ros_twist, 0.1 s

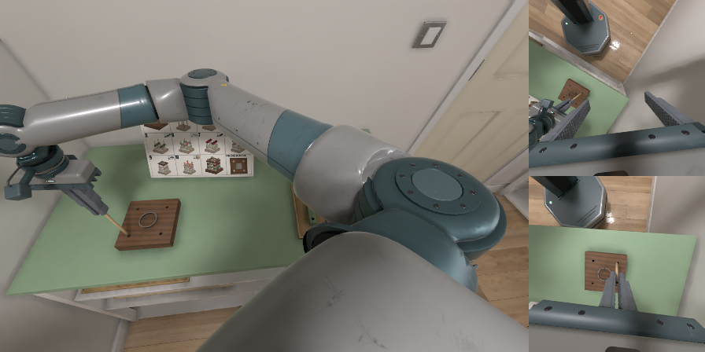R 627 33 984, -1 -1 -100, 70 71 -1, 6. L 562 292 1240, 0 0 -100, 0 100 0, 128. Base. Head -46 50. Camera 110 -52 1485, 44 -46 -77, -72 -70 0

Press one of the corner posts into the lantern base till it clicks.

right_twist: {linear: {x: 0.000, y: 0.000, z: 0.000}, angular: {x: 0.00, y: 0.00, z: 0.00}}
right_gripper: {position: 0.000}
left_twist: {linear: {x: -0.001, y: -0.004, z: 0.001}, angular: {x: 0.00, y: 0.00, z: 0.00}}
left_gripper: {position: 0.128}
cmd_vel: {linear: {x: 0.000, y: 0.000}, angular: {z: 0.00}}
head: {pan: 0.00, tilt: 0.00}
